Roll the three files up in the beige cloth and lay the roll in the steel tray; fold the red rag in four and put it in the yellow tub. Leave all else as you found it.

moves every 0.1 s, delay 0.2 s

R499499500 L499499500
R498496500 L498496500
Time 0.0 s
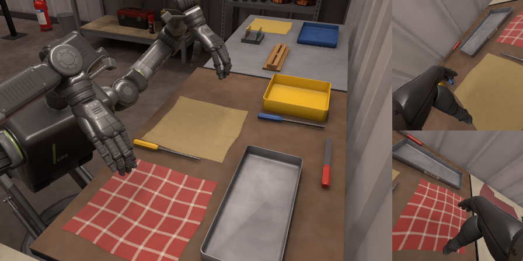C536 R452616387500600500576500435096t515488623i521606624m504606625r487607622l472604602e385582342 L508607479500600500424500565096t515512623i521394624m504394625r487393622l472396602e474608553

R497490501500500499500e504498500 L497489501500500499500e497491502
R496481502499500499500e505493500 L496481502499500499500e494481505
R496474503499500499500e504486502 L495474503e492472507
R497471502e501483503 L496471502e490465507
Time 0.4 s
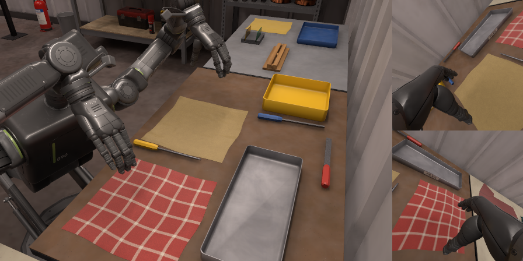C536 R451612388501600500576499435096t515488623i521606624m504606625r487607622l472604602e386581342 L508603480501600500424501565096t515512623i521394624m504394625r487393622l472396602e473604554

R498472500e499482504 L498472500500500499500e490463505
R499475499e497481504 L499474499e491465505
R499478499e496481504 L499477499e493469505
R499478499e496480504 L499477500e493469505
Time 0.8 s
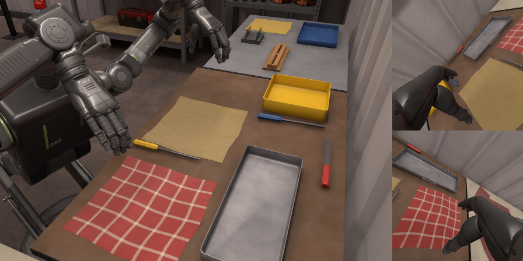C536 R450601388501600499576499435096t515488623i521606624m504606625r487607622l472604602e385573343 L507592480501600499424502565096t515512623i521394624m504394625r487393622l472396602e469590557

R499477499e495480504 L499477500e493469505
R499478500e495480504 L499478499e494469504
R499477499e495480505 L500477499500500500500e494468503
R500478499e496480504 L500478499e494469503
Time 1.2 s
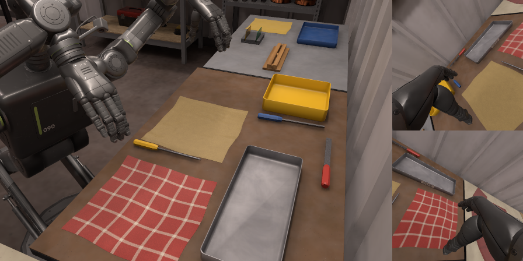C536 R450592388501600499576499435096t515488623i521606624m504606625r487607622l472604602e383565345 L507583480501600499424501565096t515512623i521394624m504394625r487393622l472396602e466577559

R500478499e496481504 L500477499e494469503
R500480499e496482504 L500479499500500500500e495471503
R500480499e496482504 L500479499e496471502
R500483498e497483503 L500482498e497473502
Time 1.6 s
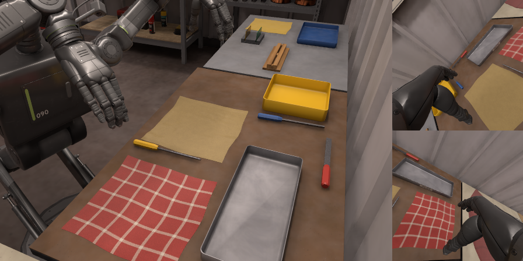C536 R451583388501600499576499435096t515488623i521606624m504606625r487607622l472604602e381557347 L507574480501600499424501565096t515512623i521394624m504394625r487393622l472396602e463564560

R500488498501500501500e498487502 L500487498500500500500e498477503
R500495498e500495500 L500494498e500487501
L500499498501500501500e501497500
hold
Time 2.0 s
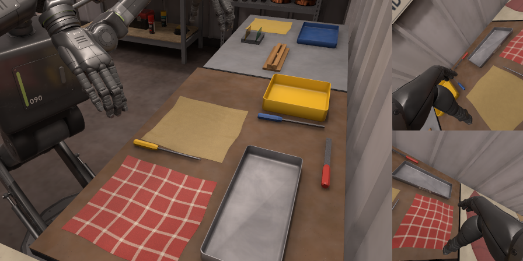C536 R451578388500600500576500435096t515488623i521606624m504606625r487607622l472604602e380553348 L508569480500600500424501565096t515512623i521394624m504394625r487393622l472396602e462556561

L499497499500500500500
hold
hold
B500500502
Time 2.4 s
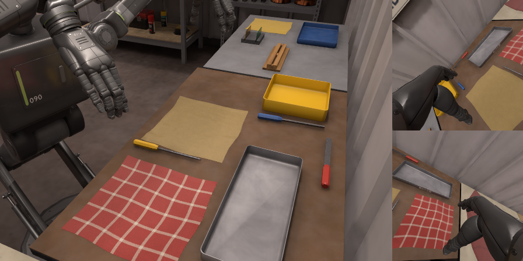C536 R452579387500600500576500435096t515488623i521606624m504606625r487607622l472604602e381553347 L508570479499600500424500565096t515512623i521394624m504394625r487393622l472396602e462555560

L499499500 B502499509
B506499520
B510498533
B513497544
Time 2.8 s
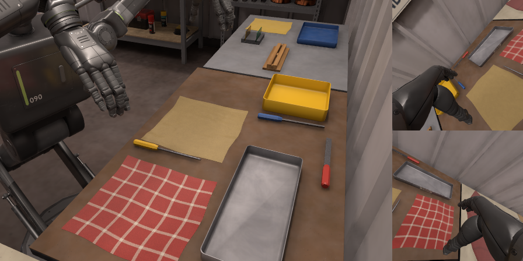C536 R453578388500600500577500437096t515488623i521606624m504606625r487607622l472604602e382553347 L508570482500600500423500564096t515512623i521394624m504394625r487393622l472396602e462555561

B515497554
B517497562
B520496568
B521496574
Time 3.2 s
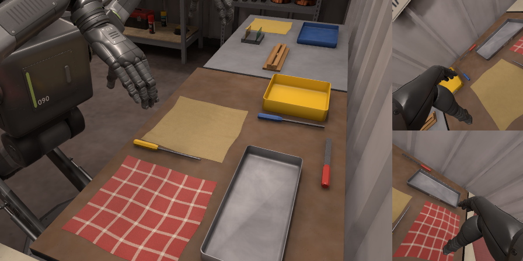C536 R467579396500600500585500448096t515488623i521606624m504606625r487607622l472604602e400553345 L508570495500600500415500552096t515512623i521394624m504394625r487393622l472396602e452555567

B522496578
R500500499 B522496579
B522496577
B521496574
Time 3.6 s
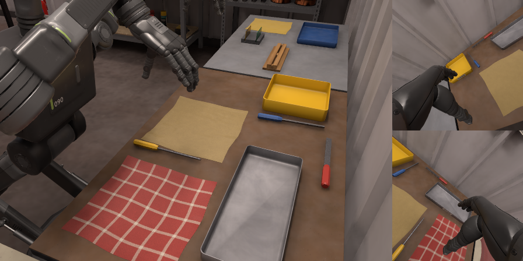C536 R488579413500600500596500471096t515488623i521606624m504606625r487607622l472604602e440553349 L503570520500600500404500529096t515512623i521394624m504394625r487393622l472396602e429555576

B520496568
B518497562
B515497555
B512498545
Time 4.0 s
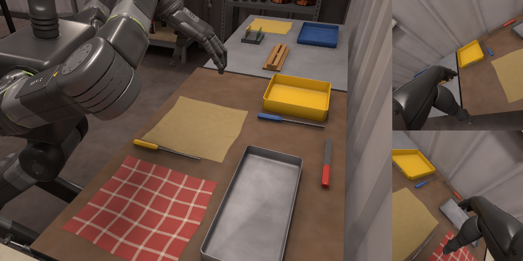C536 R501579430500600500599500490096t515488623i521606624m504606625r487607622l472604602e462553356 L496570538500600500401500511096t515512623i521394624m504394625r487393622l472396602e414555579

L498498499 B510498534
B506499521
B502499508
hold
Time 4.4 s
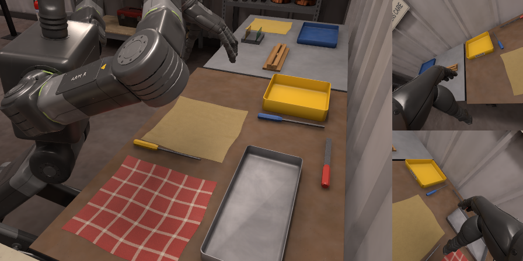C536 R508579443500600500600500503096t515488623i521606624m504606625r487607622l472604602e482553366 L489570549500600500400500498096t515512623i521394624m504394625r487393622l472396602e400555579

hold
hold
hold
hold
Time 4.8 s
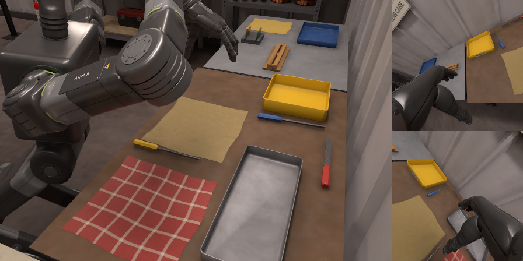C536 R507578442500600500600500503096t515488623i521606624m504606625r487607622l472604602e482553365 L488570549500600500400500498096t515512623i521394624m504394625r487393622l472396602e400555578

L500500500
L499501502499498500500
L499505505497496500500
L499509509495494501500
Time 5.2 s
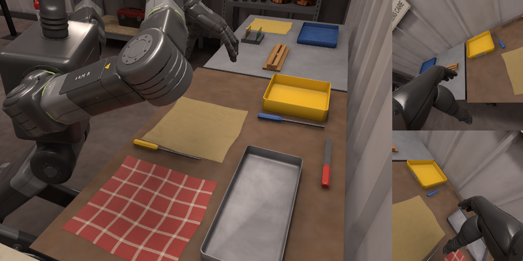C536 R508579443500600500600500503096t515488623i521606624m504606625r487607622l472604602e482553365 L488570549500600499400500497096t515512623i521394624m504394625r487393622l472396602e400556579

L501513512493493501500
L502517515492491502500e501522508
L503522514491490502500e502525508
L505527513490489503500
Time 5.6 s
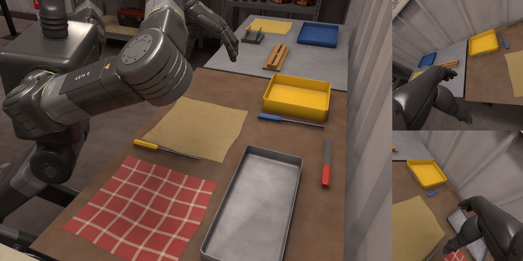C536 R508579443500600500600500503096t515488623i521606624m504606625r487607622l472604602e482553365 L489575554499600490401497487096t515512623i521394624m504394625r487393622l472396602e401563581

L508531510489489504500
L512534506489488505500e515535508
L515536500489489506500e521537507
L519538493490490506500e526536506
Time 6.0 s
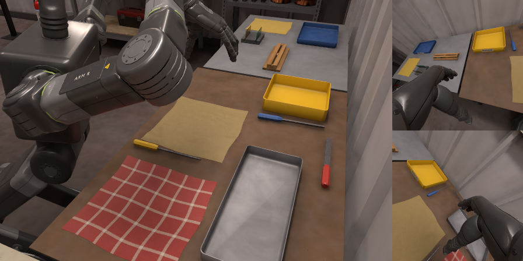C536 R508579443500600500600500503096t515488623i521606624m504606625r487607622l472604602e482553365 L492588558496597475404489473096t515512623i521394624m504394625r487393622l472396602e404575585

Re500501501 L522538486491491507500e530533502
L525536478493492507500e538531499
L528532470495494507500e542526496
L530529464498495507500e547520492
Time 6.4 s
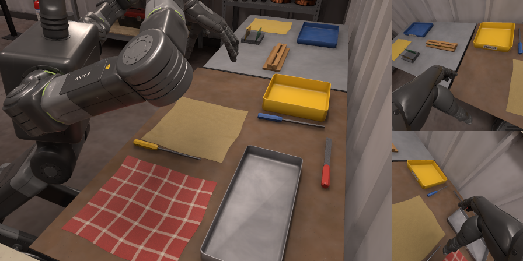C536 R508579443500600500600500503096t515488623i521606624m504606625r487607622l472604602e482553365 L500603553491592461410476463096t515512623i521394624m504394625r487393622l472396602e416589586

L530524459500496507500e549513489
L530520455503496505500e550506486
L528515453507497504500e550499483
L525509454510497502500e549493480
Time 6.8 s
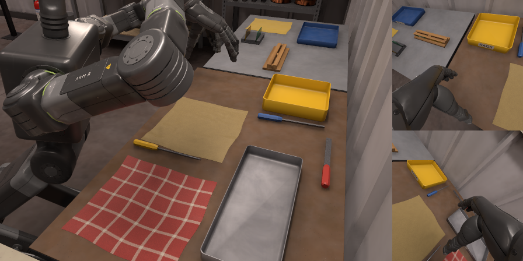C536 R508579443500600500600500503096t515488623i521606624m504606625r487607622l472604602e482553366 L513614537485590460416467458096t515512623i521394624m504394625r487393622l472396602e436595581

L523503456512497500500e546487478
L521500459513497498500e543483476
L519496462514497496500e538476475
L516494467515497494500e533474475
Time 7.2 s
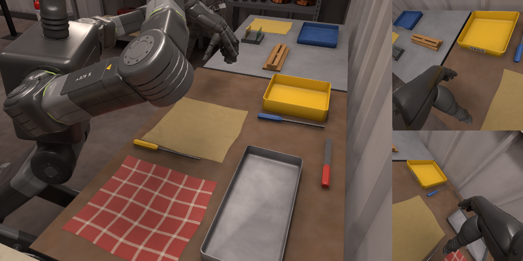C536 R508579442500600500600500503096t515488623i521606624m504606625r487607622l472604602e482553366 L522617520486595473418474449096t515512623i521394624m504394625r487393622l472396602e455591572

L514490472515497493500e528473476
L512490477514497492500e524474476
L511488481513497491500e519475478
L509488485512497492500e516478479
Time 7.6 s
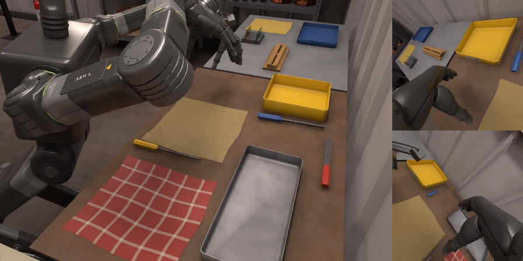C536 R508579442500600500600500503096t515488623i521606624m504606625r487607622l472604602e482553366 L529614509495600493419492442096t515512623i521394624m504394625r487393622l472396602e467580562

L507488488510497493500e512479482
L506490491508498493500e508483486
L504491494506499494500e505488490
L502494496504499496500e504494493
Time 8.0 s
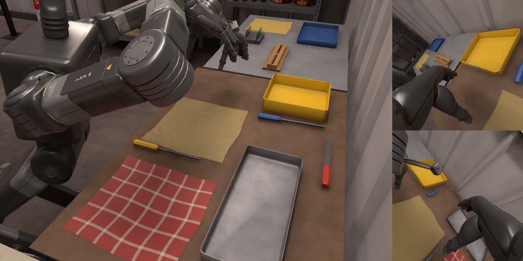C536 R508579442500600500600500503096t515488623i521606624m504606625r487607622l472604602e482553366 L533611505505600506421508439096t515512623i521394624m504394625r487393622l472396602e471573556

Le502496496
hold
L499498500
hold
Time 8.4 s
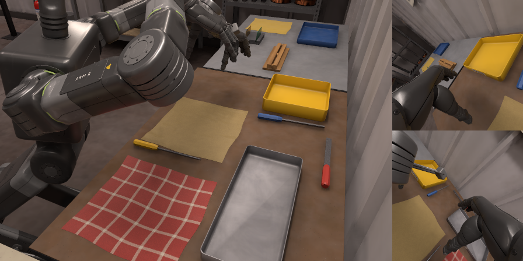C536 R508579442500600500600500503096t515488623i521606624m504606625r487607622l472604602e482553366 L534609504510599511422514439096t515512623i521394624m504394625r487393622l472396602e473570553

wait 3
L498498499
hold
hold
L499498499
hold
hold
R495504498500505500500t500502501i500498501m500497500r500497500l500498501e496493500 L506505492501497500500t500498501i500502501m500503500r500503500l500502501
R490510498500511500500t500508501i500492501m500492500r500492500l500494503e492485501 L513511485502494499500t500492501i500508501m500508500r500508500l500506503
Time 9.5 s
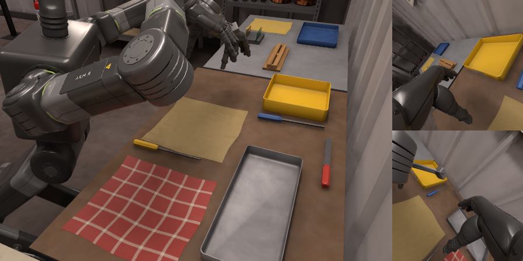C536 R508579442500600500600500503096t515488623i521606624m504606625r487607622l472604602e482553366 L534608504509599511422514439096t515512623i521394624m504394625r487393622l472396602e472569553

R486516497500516500500t500511501i500489501m500488500r500488500l500492504e489479504 L516515481502493499500t500489501i500511501m500512500r500512500l500508504e519500473
R484518496500518500500t500512500i500487500m500488500r500488500e487475507 L517514481502493498500t500488500i500513500m500512500r500512500e516494472
R482519496500520500500t500512500i500489500m500488500r500488500l501495502e486473510 L523518477501491497500t500488500i500511500m500512500r500512500l501505502e520499463
R482519496500520500500t500513500i500489500m500488500r500488500l501493503e485473513 L529523471501488497500t500487500i500511500m500512500r500512500l501507503
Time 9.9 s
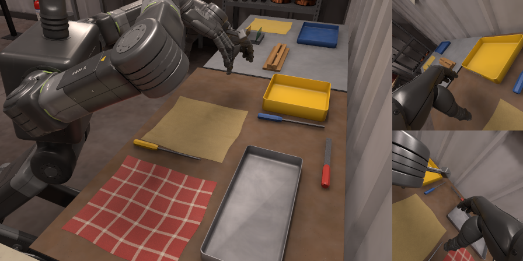C536 R505583442500600500599500490087t515496624i521597626m504598625r488599622l472599605e479548366 L538613500509599513426516434087t515504624i521403626m504402625r488401622l472401605e477570546

R483521496500521500500t500514500i500488500m500488500r500488500l500488503e484473516 L533528466502487497500t500486500i500512500m500512500r500512500l500512503
R483521496500520500500t500512500i500489500m500488500r500488500l500485502e489480519 L534529466502487497500t500488500i500511500m500512500r500512500l500515502
R482520497500521500500t500510500i500490500m500489500r500490500l500488500e498491519 L534528466502486497500t500490500i500511500m500511500r500511500l500513500
R482519497500520500500t500505500i500497500m500498500r500495500l500493499e506501518 L532526468502487497500t500495500i500503500m500502500r500506500l500507499
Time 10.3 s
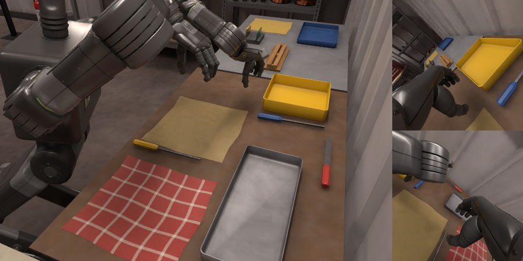C536 R498592440500600500591500459052t515514624i521580626m504581625r488581622l472586610e472535373 L551623487510598517439520423052t515486624i521420626m504419625r488419622l472414610e488574522

R483520497500520500500t500498500i500498500m500499500l500501500 L527522472502489497500t500502500i500502500m500501500r500501500l500499500
R483520497500520500500t500502500i500498500m500498500r500498500l500497500 L520516479501492497500t500498500i500502500m500502500r500501500l500502500e501525449
R482520497500521500500t500508499i500494499m500496499 L511509489t500492499i500506499m500504499e500520470
R482520498500521500500t500501500i500498500m500498500l500499500 L503503497500498499500t500499500i500501500m500502500l500501500
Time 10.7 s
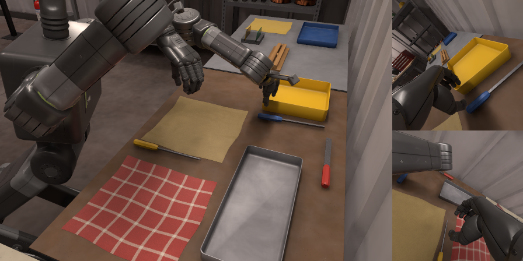C536 R491601439500600500576500436041t515519624i521574626m504575625r488574622l472578609e474535380 L563633475509597522454524414041t515481624i521426626m504425625r488426622l472422609e491584497

R482520498500521500500t500505500i500497500m500498500l500499500 Lt500495500i500503500m500502500l500501500
R482521498499520500500t500498500i500502500m500500501 L499499501500500499500t500502500i500498500m500500501
R483520497500520500500t500499500 Lt500501500i500499500
R483520497500520500500 L499499500
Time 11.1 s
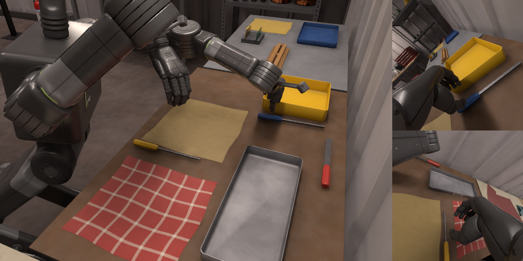C536 R484609438500600500554500416032t515524624i521570625m504572625r488572622l472575609e476536388 L565635473510597522457524413032t515476624i521430625m504429625r488427622l472425609e491586494

R483520497500520501500
R483520497500520501500m500500499
R483521497500521500500e504506512
R483521497500521500500
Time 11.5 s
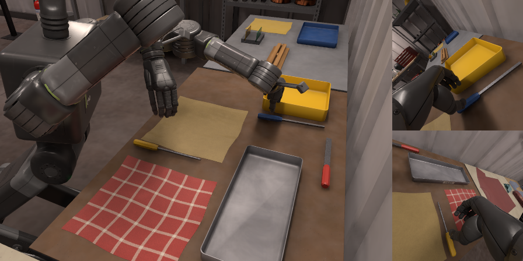C536 R478617437500600500533500406035t515522624i521572625m504572626r488572622l472574609e478538392 L565635473511597522457525413035t515478624i521428625m504428626r488427622l472425609e491587494

R483520497500520500500
R483519497500520500500
R483520497500520500500
R483519497500520500500
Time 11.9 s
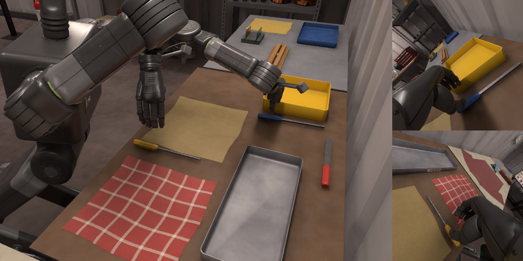C536 R471626436500600500501500400035t515522624i521572625m504572625r488572622l472574609e480542397 L565635473511597522457524413035t515478624i521428625m504428626r488427622l472425609e491587494

R485517497500517500500
R489512498500513500500
R493507499
hold
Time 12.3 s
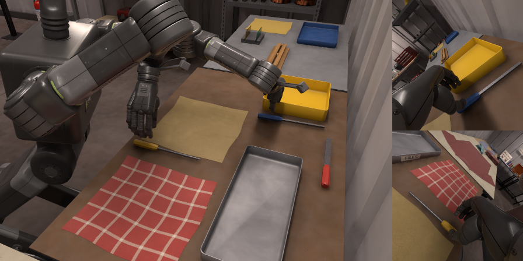C536 R465634434500600499475500403035t515522624i521572625m504572625r488572622l472574609e482545399 L565635473511597522457524413035t515478624i521428625m504428626r488427622l472425609e491587494

hold
R499498500500500500500
hold
R500502499 L499500499497500501500
R500507498 L500500497493500503500
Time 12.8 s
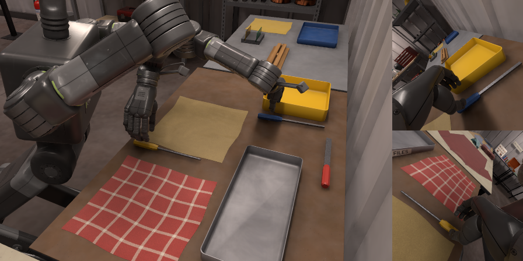C536 R464635434500600499472500404035t515522624i521572625m504572625r488572622l472574609e483546399 L565635473511597522457524413035t515478624i521428625m504428626r488427622l472425609e491587494

R500513497 L501502496489500506500
R500516496 L502503496486500507500
R500517497e504508505 L502508496487500506500
R500516498500499500500e506511503 L501515496491500504500
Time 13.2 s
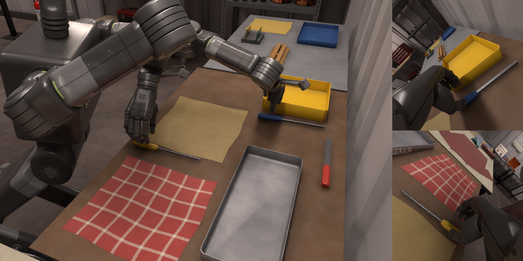C536 R464639433500600499472500404035t515522624i521572625m504572625r488572622l472574609e484548399 L566636472505599512456512411035t515478624i521428625m504428626r488427622l472425609e491587495

R499514500t500505500i500495500m500495500r500494500l500494500e508514500 L500522497496500502500t500495500i500505500m500507499r500506500l500506500
R499512500t500510500i500490500m500490500r500489500l500489500 L499525498t500490500i500511500m500512499r500511500l500511500
R500509499t500511500i500489500m500489500r500488500l500488500 L499520499t500489500i500512500m500513500r500512500l500512500
Ri500492500r500496500l500496500 Lt500490500i500503500m500505500r500505500l500505500
